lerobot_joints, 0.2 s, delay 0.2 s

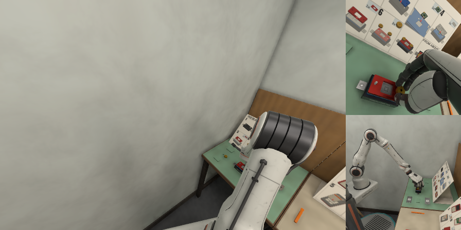R joints 47 26 121 -100 23 115, 408 -464 64, 0 -3 -100, 18 -98 3, 15, tips 21 49 176, 34 84 178, 9 85 177, -14 57 89, -30 56 81. Torso joints 556. Base. Camera 28 139 840, 82 -14 -56, -17 -99 0
{"j1.pos": 47.4, "j2.pos": 26.0, "j3.pos": 121.1, "j4.pos": -99.8, "j5.pos": 22.8, "j6.pos": 114.6, "grip.pos": 11, "thumb_x.pos": 21.4, "thumb_y.pos": 48.6, "thumb_z.pos": 176.5, "index_x.pos": 33.8, "index_y.pos": 84.1, "index_z.pos": 178.5, "middle_x.pos": 8.7, "middle_y.pos": 85.3, "middle_z.pos": 177.5, "ring_x.pos": -13.6, "ring_y.pos": 57.1, "ring_z.pos": 89.3, "little_x.pos": -29.7, "little_y.pos": 56.0, "little_z.pos": 80.7, "t1.pos": 555.9, "forward.pos": 0.0, "left.pos": 0.0, "turn_left.pos": 0.0}

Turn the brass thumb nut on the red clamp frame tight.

{"j1.pos": 40.0, "j2.pos": 32.8, "j3.pos": 109.0, "j4.pos": -74.1, "j5.pos": 51.8, "j6.pos": 108.5, "grip.pos": 0, "thumb_x.pos": 22.4, "thumb_y.pos": 64.0, "thumb_z.pos": 172.0, "index_x.pos": 32.6, "index_y.pos": 76.2, "index_z.pos": 175.3, "middle_x.pos": 8.6, "middle_y.pos": 78.6, "middle_z.pos": 174.7, "ring_x.pos": -14.5, "ring_y.pos": 58.1, "ring_z.pos": 82.6, "little_x.pos": -29.5, "little_y.pos": 57.7, "little_z.pos": 75.1, "t1.pos": 555.9, "forward.pos": 0.0, "left.pos": 0.0, "turn_left.pos": 0.0}
